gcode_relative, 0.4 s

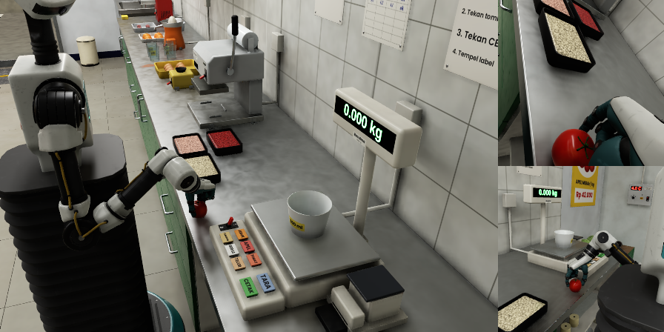R 355 -166 38, 3 4 -100, 64 76 5, 34, tips 15 12 125, 15 79 125, 7 44 66, -10 41 59, -21 40 53. Camera 154 -1272 819, 28 82 -49, 95 -32 0

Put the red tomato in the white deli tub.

G91 G1 X11.5 Y-13.2 Z51.2 A0.1 B0.0 C-2.4 S19.6
M100 (middle) 0.0 1.0 -1.5
M100 (ring) 0.4 0.6 -1.7
M100 (little) -0.2 1.0 -1.0
